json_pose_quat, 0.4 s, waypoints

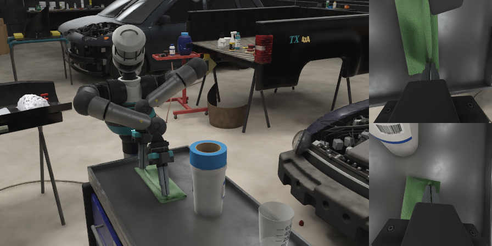R 559 -72 1136, 45 -8 -89, 3 -99 11, 2. L 331 -71 1135, 17 -13 -98, 3 -99 14, 2. Camera 1621 -517 1828, -84 41 -36, 44 90 -1
{"right": {"position": [0.559, -0.072, 1.136], "rotation": [0.048, 0.971, 0.028, 0.232], "gripper": 0.002}, "left": {"position": [0.331, -0.071, 1.135], "rotation": [0.068, 0.994, 0.019, 0.083], "gripper": 0.002}}

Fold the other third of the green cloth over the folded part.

{"right": {"position": [0.560, -0.072, 1.136], "rotation": [0.049, 0.970, 0.029, 0.236], "gripper": 0.016}, "left": {"position": [0.330, -0.071, 1.135], "rotation": [0.067, 0.994, 0.019, 0.082], "gripper": 0.015}}
